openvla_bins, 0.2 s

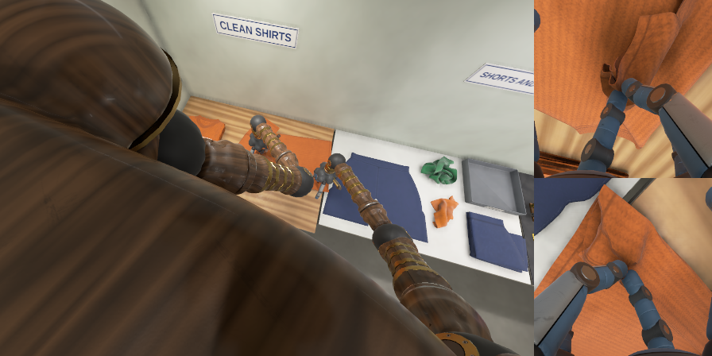R 341 14 1140, 0 34 94, -96 -26 9, 0, tips 0 -7 179, 115 0 177, 0 11 181, -121 0 176. L -43 -178 1152, 0 33 94, 79 58 -21, 0, tips 0 11 182, 115 0 177, 0 -6 182, -115 0 177. Base. Head 38 70. Camera 1937, 0 -33 -94

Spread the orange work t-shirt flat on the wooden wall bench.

127 130 122 128 128 128 0 128 128 128 128 128 128 128 128 128 128 128 128 125 134 115 127 128 126 0 128 128 128 128 128 128 128 128 128 128 128 128 128 128 128 128 128
